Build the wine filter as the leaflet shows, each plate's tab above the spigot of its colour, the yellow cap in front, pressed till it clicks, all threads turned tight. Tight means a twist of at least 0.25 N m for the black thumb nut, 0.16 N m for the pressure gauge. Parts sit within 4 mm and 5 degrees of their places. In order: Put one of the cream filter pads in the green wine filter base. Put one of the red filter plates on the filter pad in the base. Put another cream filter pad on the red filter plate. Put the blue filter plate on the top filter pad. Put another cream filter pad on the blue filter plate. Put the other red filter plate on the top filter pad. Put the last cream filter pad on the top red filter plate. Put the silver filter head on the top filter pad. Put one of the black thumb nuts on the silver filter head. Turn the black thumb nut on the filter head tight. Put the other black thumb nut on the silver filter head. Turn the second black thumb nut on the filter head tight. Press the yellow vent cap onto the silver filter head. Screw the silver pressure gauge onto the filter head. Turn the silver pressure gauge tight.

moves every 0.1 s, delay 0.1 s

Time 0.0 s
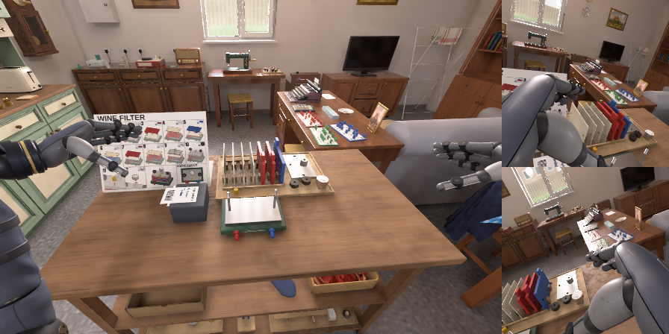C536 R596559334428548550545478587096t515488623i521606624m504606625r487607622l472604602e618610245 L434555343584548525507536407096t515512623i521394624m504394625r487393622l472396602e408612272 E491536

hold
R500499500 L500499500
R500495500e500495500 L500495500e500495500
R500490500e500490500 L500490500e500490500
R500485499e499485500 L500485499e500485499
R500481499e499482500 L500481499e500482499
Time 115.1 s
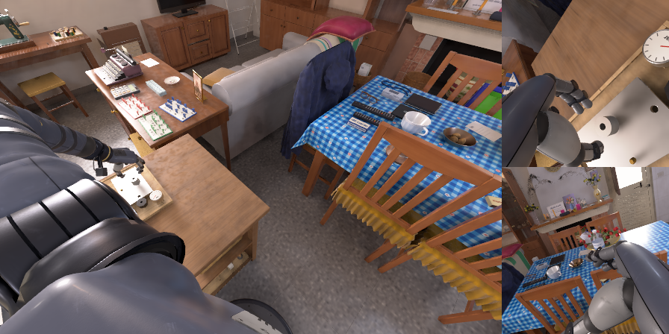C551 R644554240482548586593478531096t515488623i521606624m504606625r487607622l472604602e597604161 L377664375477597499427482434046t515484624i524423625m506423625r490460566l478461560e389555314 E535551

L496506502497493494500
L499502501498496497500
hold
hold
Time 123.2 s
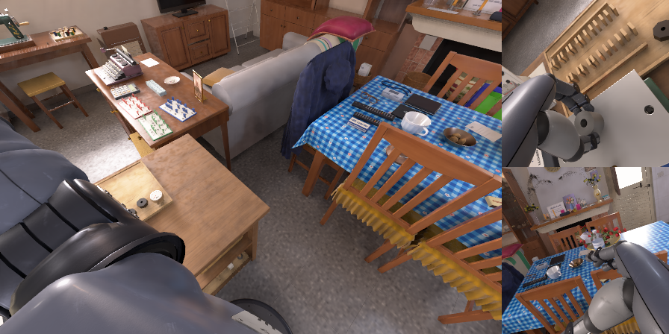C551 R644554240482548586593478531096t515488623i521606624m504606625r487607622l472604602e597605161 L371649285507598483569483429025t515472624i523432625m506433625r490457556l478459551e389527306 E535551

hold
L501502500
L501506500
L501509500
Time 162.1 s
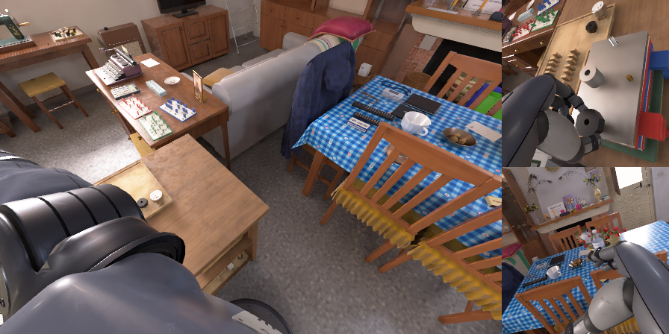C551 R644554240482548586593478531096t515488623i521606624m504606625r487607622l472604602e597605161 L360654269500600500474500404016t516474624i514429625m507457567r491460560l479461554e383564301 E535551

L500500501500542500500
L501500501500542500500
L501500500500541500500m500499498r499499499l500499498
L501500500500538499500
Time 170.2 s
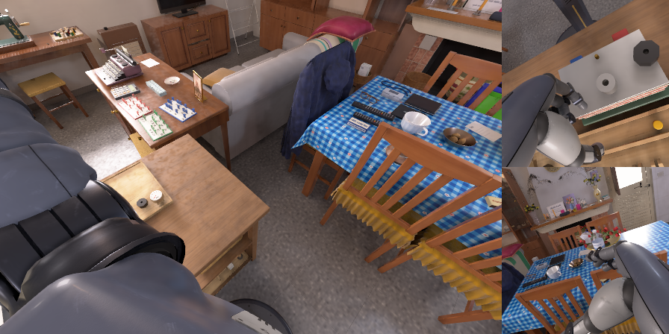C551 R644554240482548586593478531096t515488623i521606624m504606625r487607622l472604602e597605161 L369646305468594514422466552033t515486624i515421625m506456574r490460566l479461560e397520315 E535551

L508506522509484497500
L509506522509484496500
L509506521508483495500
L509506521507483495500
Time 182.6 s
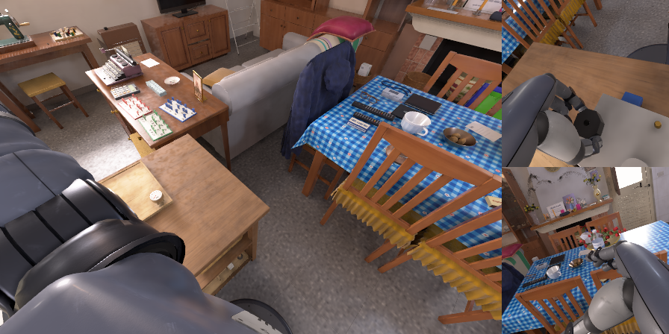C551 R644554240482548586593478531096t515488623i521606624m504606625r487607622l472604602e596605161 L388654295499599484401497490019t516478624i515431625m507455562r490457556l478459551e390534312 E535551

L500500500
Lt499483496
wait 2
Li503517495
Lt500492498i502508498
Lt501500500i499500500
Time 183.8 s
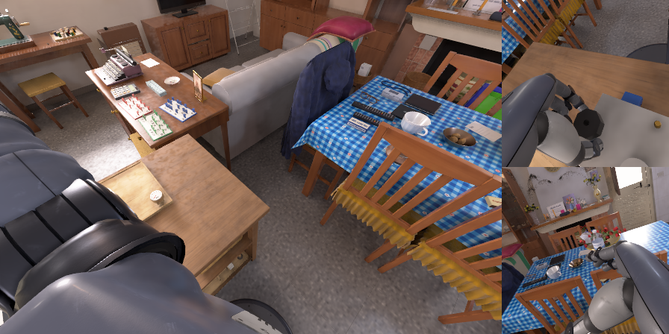C551 R644554240482548586593478531096t515488623i521606624m504606625r487607622l472604602e597605161 L388654295499599484401497490027t516483624i515425626m507455563r490457556l478459551e390534312 E535551

Lr500503505l501502505
Lm500500506r500501506
Lm499500506r500500504l500500502
Lr500500504l500500502
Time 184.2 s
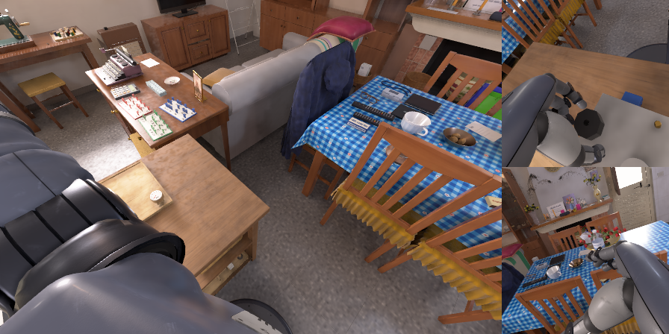C551 R644554240482548586593478531096t515488623i521606624m504606625r487607622l472604602e597605161 L388654295499599484401497490036t515489624i515418625m507456571r490460563l479461556e390534312 E535551

Lm500500503
Ll500500502
L499501499r500500501l500500502
L499502499501497500500
L500501499501494500500
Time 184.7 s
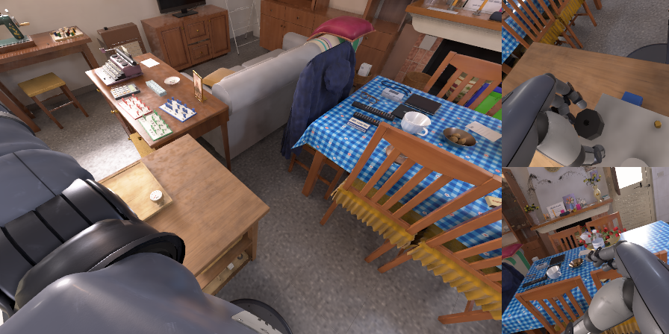C551 R644554240482548586593478531096t515488623i521606624m504606625r487607622l472604602e597605161 L388655295499599484401497490037t515489624i515418625m506456574r490460565l478461559e390535312 E535551

L500500499502489501500
L500499499504485501500
L500498499505483501500
L500498499504482501500
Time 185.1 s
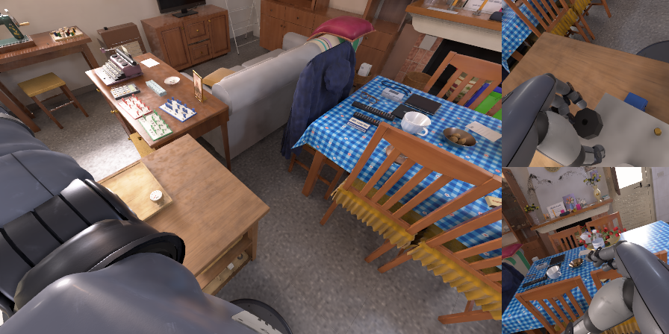C551 R644554240482548586593478531096t515488623i521606624m504606625r487607622l472604602e597605161 L388655295500599488404497472037t515489624i515418625m506456574r490460566l478461559e389535311 E535551

L500499499504482501500
L500499499505482501500
L500498499505482502500
L500498499504482501500
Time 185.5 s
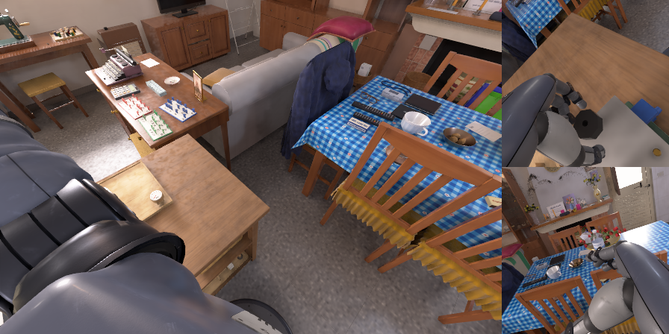C551 R644554240482548586593478531096t515488623i521606624m504606625r487607622l472604602e597605161 L388654295501600495415498447037t515489624i515418625m506456574r490460566l478461559e388536310 E535551

L500499499503485501500
L499499499503489501500
L500499499502494501500
hold
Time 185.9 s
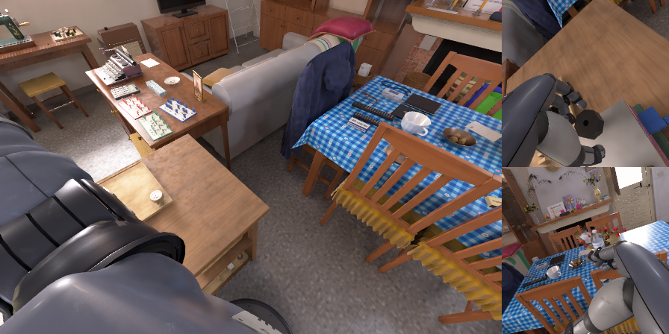C551 R644554240482548586593478531096t515488623i521606624m504606625r487607622l472604602e597605161 L387653294500600500427500431037t515489624i515418625m506456574r490460566l478461559e388537310 E535551

L500500500500499500500
hold
hold
L497500493500498500500
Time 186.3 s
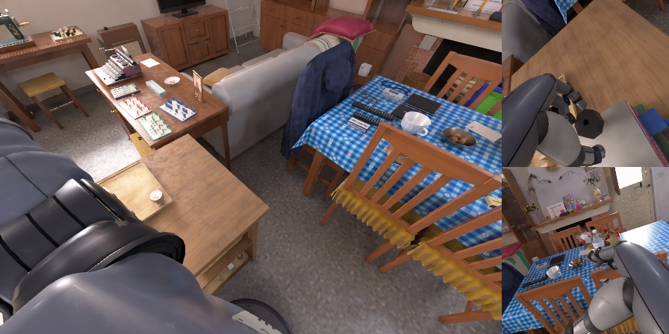C551 R644554240482548586593478531096t515488623i521606624m504606625r487607622l472604602e597605161 L387653294500600500428500430037t515489624i515418625m506456574r490460566l478461559e388537310 E535551

L492499481500495500500
L493498476500492500500
L499499479500491500500
L501499482500491500500i501510500
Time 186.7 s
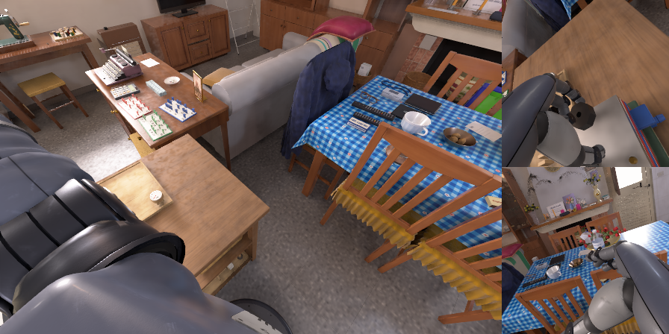C551 R644554240482548586593478531096t515488623i521606624m504606625r487607622l472604602e597605161 L386653288500600500434500425041t515489624i514408625m506456574r490460566l478461559e387542309 E535551

L498499485500492500500i501513500
L493499490500492501500i500513500
L488500495500491501500i500511500
L485500501500491500500i499508500
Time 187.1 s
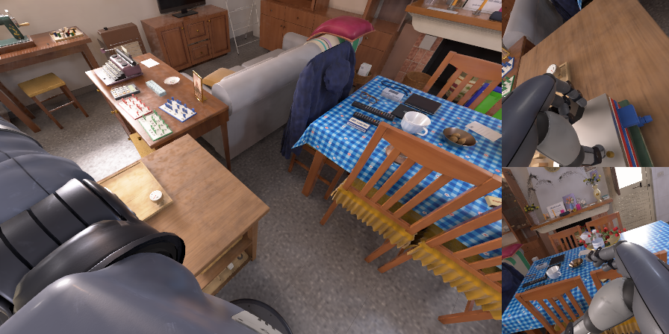C551 R644554240482548586593478531096t515488623i521606624m504606625r487607622l472604602e596605161 L385653283500600500444500417036t515489624i517419625m506456574r490460566l478461559e386546310 E535551

L484501507500491500500
L486501511500490500500i497498500
L489501513500490500500i497494500
L494501514500493500500i497491500
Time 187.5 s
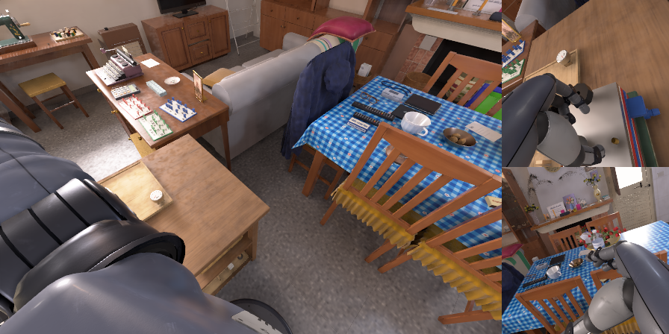C551 R644554240482548586593478531096t515488623i521606624m504606625r487607622l472604602e597605161 L380653284500600500455500411031t515489624i516429625m506456574r490460566l478461559e387546310 E535551

L500501514i498489500
L505501512i499488500
L511501509i500488500
L516501504i500490500
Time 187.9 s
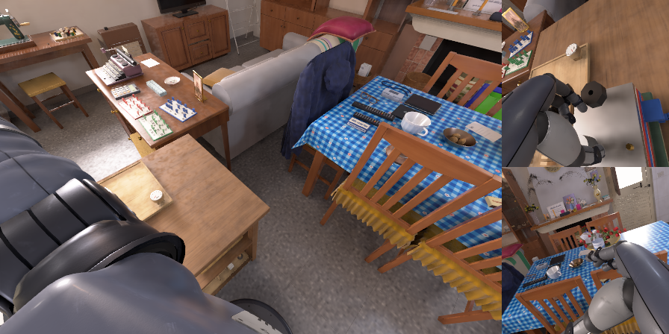C551 R644554240482548586593478531096t515488623i521606624m504606625r487607622l472604602e597605161 L379653289500600500459500409035t515489624i513421625m507456574r490460566l478461559e387543310 E535551

L520500499i501493500
L522500494i503498501
L520500489i504505501
L514500486i504510502
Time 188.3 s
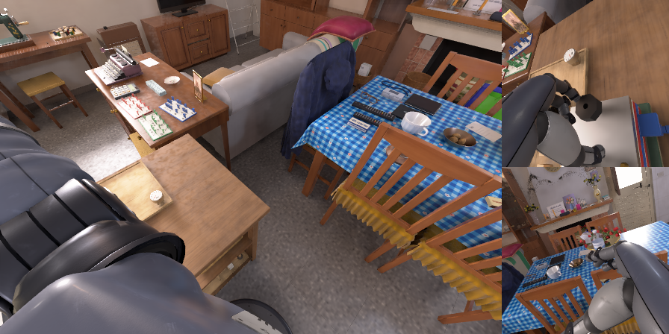C551 R644554240483548586593478531096t515488623i521606624m504606625r487607622l472604602e597605161 L386653288500600500460500409043t515489624i513406624m507456574r490460566l478461559e387542309 E535551

L507500485i503512501
L500500487i502513501
L495500490i501513500
L490500493i499512500
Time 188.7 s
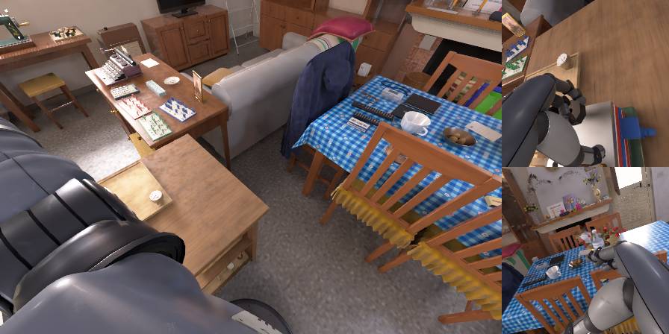C551 R644554240482548586593478531096t515488623i521606624m504606625r487607622l472604602e597605161 L389653284500600500459500409039t515489624i517413626m507456574r490460566l478461559e387546310 E535551

L486500497i499509500
L483500501
L481501507
L483502511i498496500
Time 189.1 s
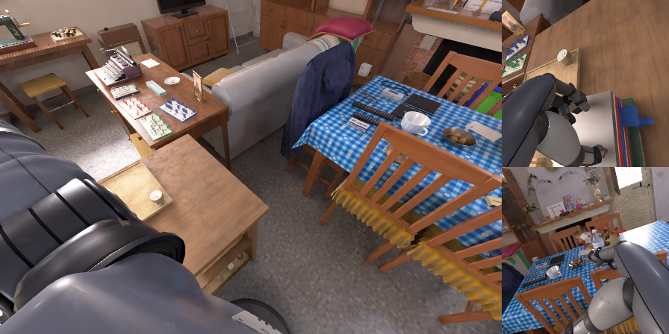C551 R644555240482548586593478531096t515488623i521606624m504606625r487607622l472604602e596605162 L383653283500600500458500409032t515489624i518427626m507456574r490460566l478461559e386547310 E535551

L486502514i497493500
L493501515i496490500
L499501514i497488500
L506501512i498487500
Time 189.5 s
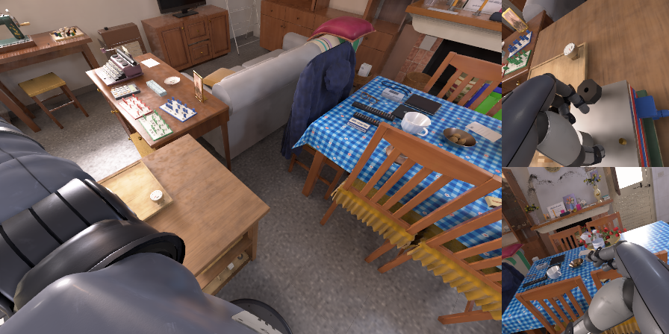C551 R644554240482548586593478531096t515488623i521606624m504606625r487607622l472604602e597605161 L379653287500600500459500409032t515489624i515427625m507456574r490460566l478461559e387545310 E535551

L511500509i499487500
L516500505i500489500
L520500500i501493499
L522500494i502499500
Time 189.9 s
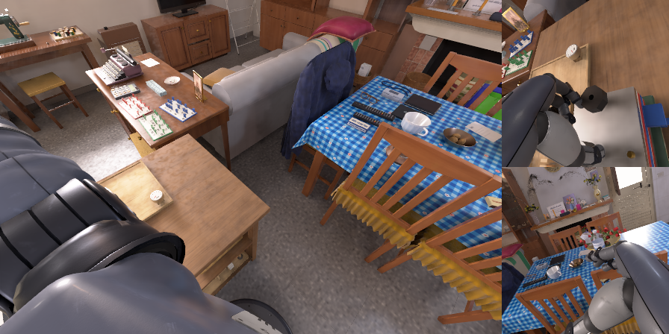C551 R644554240483548586592478531096t515488623i521606624m504606625r487607622l472604602e597605161 L382654289500600500460500409040t515489624i512410625m507456574r490460566l478461559e388543310 E535551

L519499489i503505500
L514499486i504509501
L507500486i504512501
L500500488i502513501
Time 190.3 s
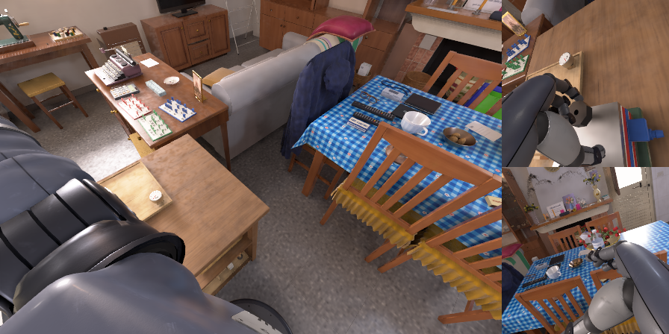C551 R644555240482548586593478531096t515488623i521606624m504606625r487607622l472604602e596605161 L388653286500600500459500409042t515489624i515407624m507456574r490460566l478461559e387544310 E535551

L495500489i501514501
L490501492i500513500
L486501497
L482500502i499506500
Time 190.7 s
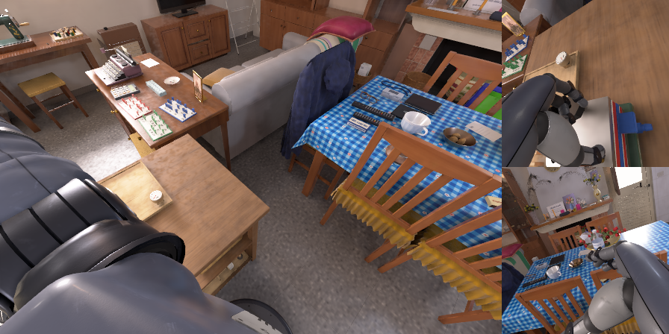C551 R644555240482548586593478531096t515488623i521606624m504606625r487607622l472604602e596605161 L387653282501600500458500409035t515489624i518421625m507456574r490460566l478461559e386547310 E535551

L481500506i498501500
L483501511i498496501
L487502514i497493501
L493501515i496490501
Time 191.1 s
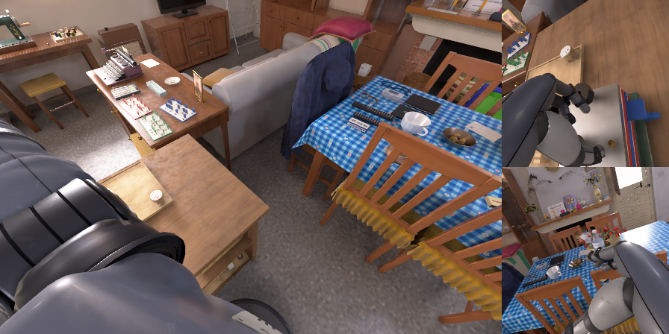C551 R644554240482548586593478531096t515488623i521606624m504606625r487607622l472604602e597605161 L380653284500600500458500409031t515489624i517428625m507456574r490460566l478461559e387547310 E535551

L499501514i497489500
L505501512i498488500
L511501509i499488500
L516501505i500489500
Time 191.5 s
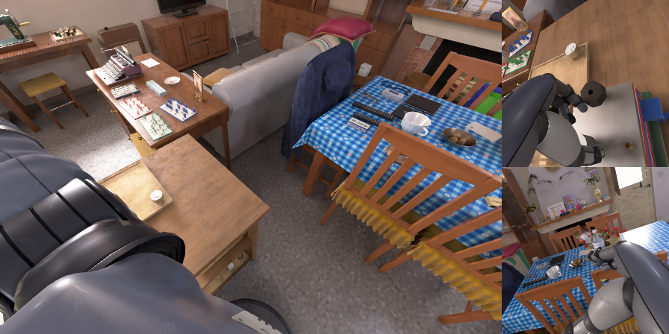C551 R644554240482548586593478531096t515488623i521606624m504606625r487607622l472604602e597605161 L379654289500600500459500409035t515489624i513421625m507456574r490460566l478461559e387544310 E535551

L520500500i501492499
L522500494i502498500
L519499489i503505500
L514499486i504509501
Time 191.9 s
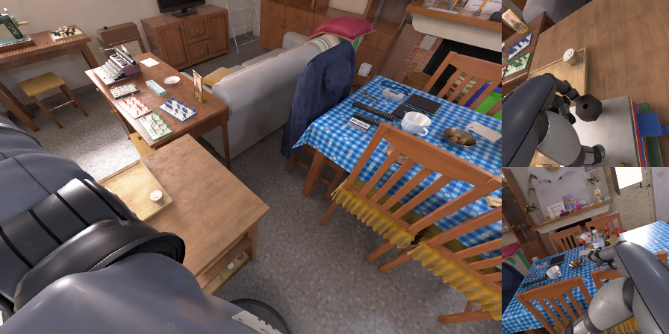C551 R644554240483548586593478531096t515488623i521606624m504606625r487607622l472604602e597605161 L386654288500600500459500409043t515489624i512406624m507456574r490460566l478461559e387543310 E535551

L507500486i503512501
L501500487i502513501
L496500489i501514501
L490500492i500513500
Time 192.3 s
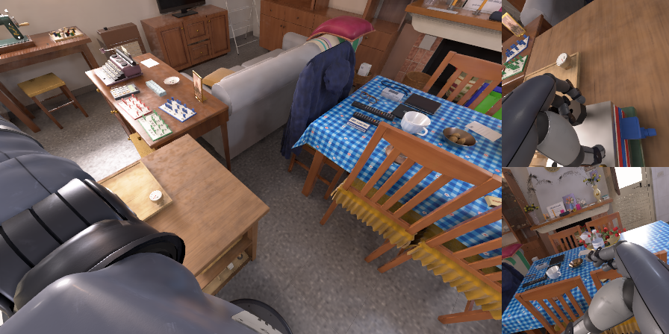C551 R644554240482548586593478531096t515488623i521606624m504606625r487607622l472604602e597605161 L389654284500600500459500409039t515489624i516412625m507456574r490460566l478461559e387546310 E535551

L485501496i499511500
L482501502i499507499
L481501507i498501500
L483501511i498496500
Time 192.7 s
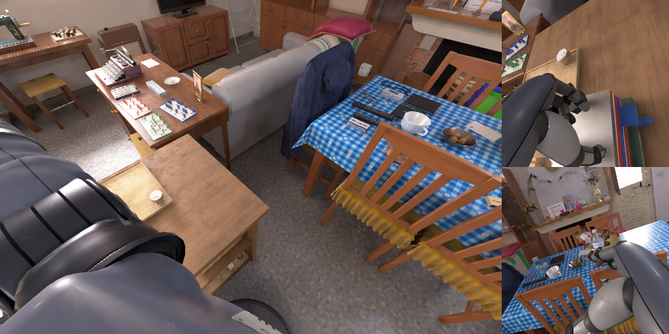C551 R644555240482548586593478531096t515488623i521606624m504606625r487607622l472604602e596605162 L383654283501600500458500409031t515489624i517428625m507456574r490460566l478461559e386548310 E535551

L487501514i497492501
L493501515i497490501
L499501514i497488500
L505501512i498487500
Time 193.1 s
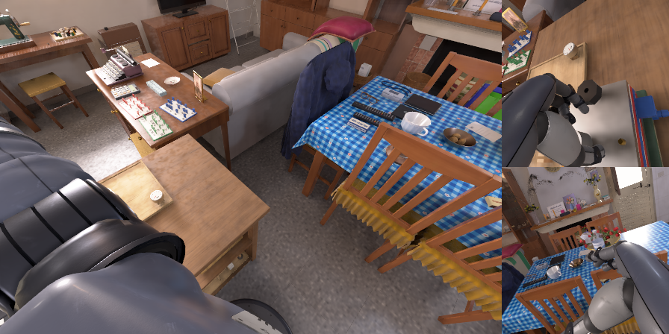C551 R644554240482548586593478531096t515488623i521606624m504606625r487607622l472604602e597605161 L379654287500600500459500409032t515489624i515426625m507456574r490460566l478461559e387546310 E535551

L511500509i499488500
L516500505i500490500
L520500500i501493500
L521500503i503498500
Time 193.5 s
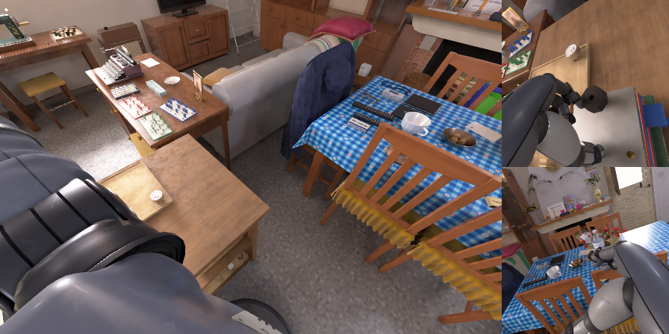C551 R644554240483548586592478531096t515488623i521606624m504606625r487607622l472604602e597605161 L382654290500600500460500409040t515489624i512411625m507456574r490460566l478461559e388543310 E535551

L518500513i504504500
L511500516i503507500
L504501509500500500500i501506500
L500501503i500505501
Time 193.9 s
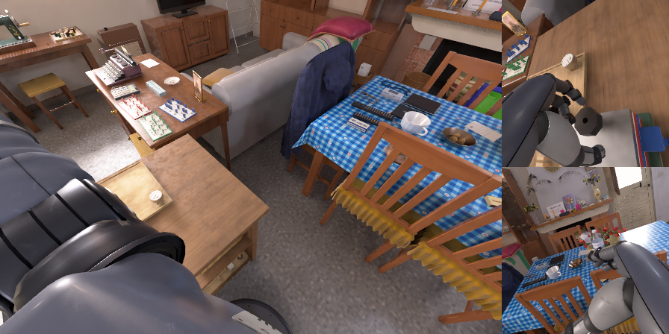C551 R644555240482548586593478531096t515488623i521606624m504606625r487607622l472604602e596605161 L387654294500600500459500409039t515489624i516414625m507456574r490460566l478461559e387539311 E535551

hold
Lt500501500
Lt500497500i499505500
hold
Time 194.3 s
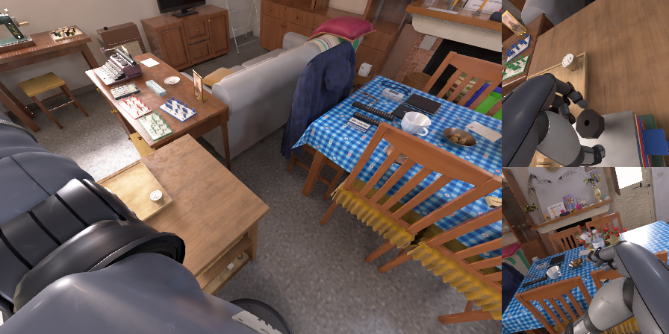C551 R644554240482548586593478531096t515488623i521606624m504606625r487607622l472604602e597605161 L388654294500600500459500409037t515489624i515418626m507456574r490460566l478461559e388539310 E535551

Lt501496500i500505500
Lt500496500i500505500
Lt500496500i500506500
Lt500496500i500506500
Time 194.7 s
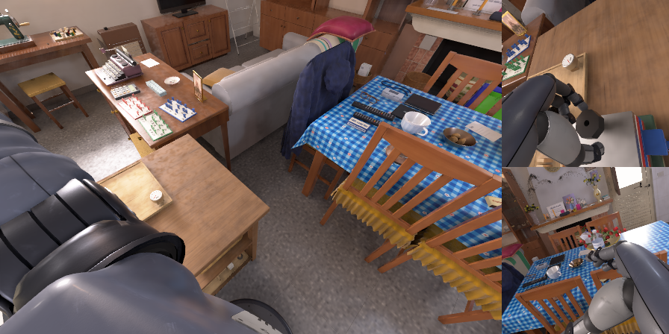C551 R644554240482548586593478531096t515488623i521606624m504606625r487607622l472604602e597605161 L388654294500600500459500409029t515484624i515424626m507456574r490460566l478461559e388539310 E535551

Lt500496500i500506500
Lt500496500i500501500
Lt500496500
Lt500496500
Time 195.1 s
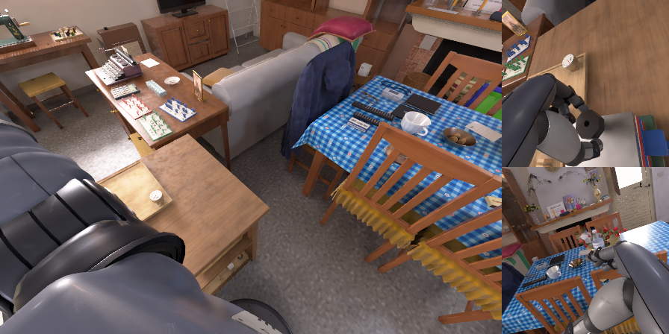C551 R644554240482548586593478531096t515488623i521606624m504606625r487607622l472604602e597605161 L388654294500600500459500409023t515479624i515426626m507456574r490460566l478461559e388539310 E535551

Lt500499500i500504499
Lt501486497i502519496m500500499r500500499l501500499
Lt502472491i504532489m500500497r500500497l501500497
Lt503463486i506539484
L500500499500502500500m500500497r500500497
L500500499500506500500t503464486i507538484m500500497r500500497l501499498
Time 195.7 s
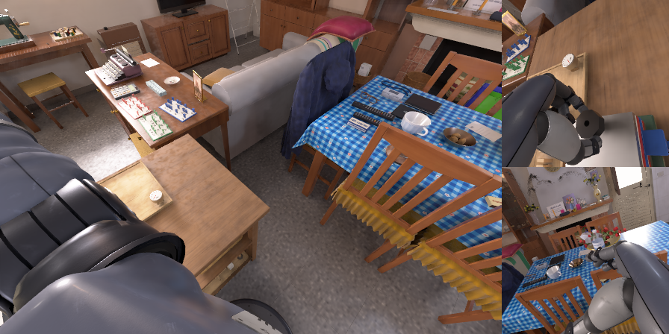C551 R644554240482548586593478531096t515488623i521606624m504606625r487607622l472604602e597605161 L388654294500600500459500409019t515477624i515429625m507456571r490460563l479461557e388539310 E535551

L500500500500519500500m500500497l501499498
L500500500500536500500t506465486m500500497r500500497l500499498
L500500500500547500500
L499500500500550500500t506464486m500500497r500500497l500500498
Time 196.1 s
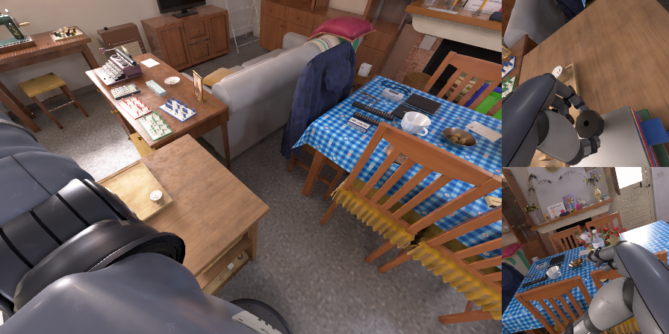C551 R644554240482548586593478531096t515488623i521606624m504606625r487607622l472604602e597605161 L388654295500600500429500430019t514476624i515429625m507456567r491460560l479460554e388538311 E535551

L499500500500550500500
L500500500500550500500m500500497r499499498l500499498
L500500499499546500500
L499500499499540500500
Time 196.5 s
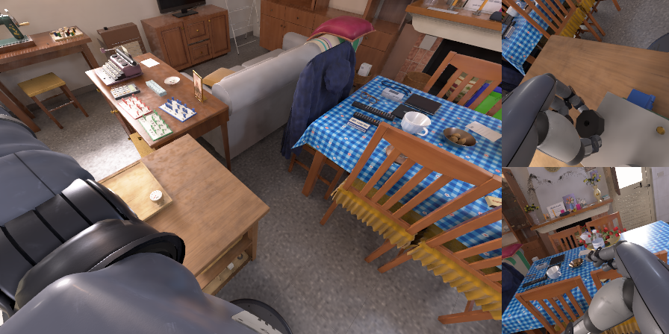C551 R644554240482548586593478531096t515488623i521606624m504606625r487607622l472604602e597605161 L388654295500600501400500495019t516477624i515429625m507456564r490459557l479459552e390535312 E535551

L499500499499535500500m500499499r500499499l500499499
L499500499500534500500
L499500498500534500500
L499500498499534500500t499464486r500498499
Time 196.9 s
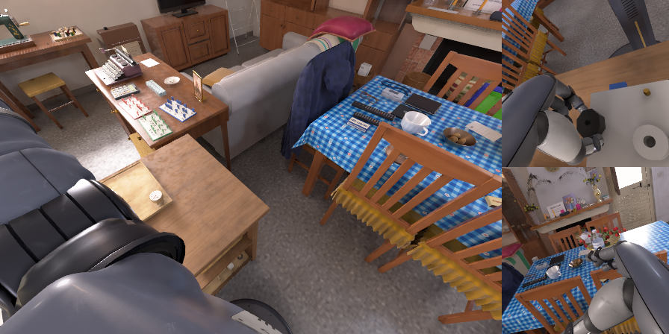C551 R644554240482548586593478531096t515488623i521606624m504606625r487607622l472604602e596605161 L387654295500600501411499546019t520477624i514429625m507455563r490459556l478458551e392532314 E535551

L499500498499533500500
L499500498499533500500t495465486
L499500498499534500500
L499500499500534500500
